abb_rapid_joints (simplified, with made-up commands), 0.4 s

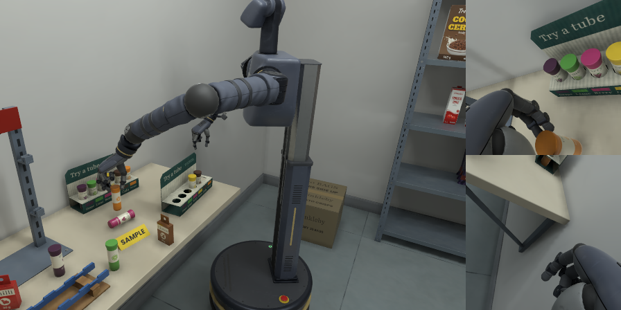R joints -39 53 6 127 52 -44 -12, 321 -300 843, 0 0 -100, 83 56 0, 34, tips 15 13 124, 15 80 125, 7 43 75, -10 40 66, -21 39 59. L joints 95 48 -123 91 -122 42 -118, 610 298 922, -8 6 -100, -100 0 8, 26, tips 15 -24 124, 24 -64 126, 6 -66 125, -10 -40 59, -21 -40 53. Torso joints 767. Base. Camera 285 1366 1502, -7 -92 -39, -100 7 4
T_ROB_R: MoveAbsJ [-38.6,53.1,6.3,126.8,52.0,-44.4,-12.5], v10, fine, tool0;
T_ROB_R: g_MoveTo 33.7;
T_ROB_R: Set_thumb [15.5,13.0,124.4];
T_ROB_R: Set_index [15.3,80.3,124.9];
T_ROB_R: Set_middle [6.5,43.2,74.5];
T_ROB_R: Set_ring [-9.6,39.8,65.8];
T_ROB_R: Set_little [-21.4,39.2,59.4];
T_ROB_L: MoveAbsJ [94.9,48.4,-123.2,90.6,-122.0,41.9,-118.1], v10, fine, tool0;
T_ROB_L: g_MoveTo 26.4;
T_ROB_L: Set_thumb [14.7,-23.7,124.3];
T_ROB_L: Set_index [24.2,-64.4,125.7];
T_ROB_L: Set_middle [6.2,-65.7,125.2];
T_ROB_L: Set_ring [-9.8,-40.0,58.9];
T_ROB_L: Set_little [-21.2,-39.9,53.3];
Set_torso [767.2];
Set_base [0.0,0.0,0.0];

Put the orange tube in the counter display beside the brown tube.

T_ROB_R: MoveAbsJ [-38.7,53.1,6.4,126.8,52.0,-44.4,-12.5], v10, fine, tool0;
T_ROB_R: Set_thumb [15.6,13.0,124.4];
T_ROB_R: Set_middle [6.6,43.2,73.8];
T_ROB_R: Set_ring [-9.7,39.9,65.4];
T_ROB_R: Set_little [-21.1,39.3,59.1];
T_ROB_L: MoveAbsJ [96.2,49.4,-122.9,92.7,-122.3,44.3,-116.3], v30, fine, tool0;
T_ROB_L: g_MoveTo 11.5;
T_ROB_L: Set_thumb [15.9,-35.9,121.4];
T_ROB_L: Set_index [23.0,-57.1,123.8];
T_ROB_L: Set_middle [6.2,-60.2,123.2];
T_ROB_L: Set_ring [-9.6,-41.1,56.5];
T_ROB_L: Set_little [-21.3,-41.1,51.0];
Set_base [0.1,0.0,0.0];
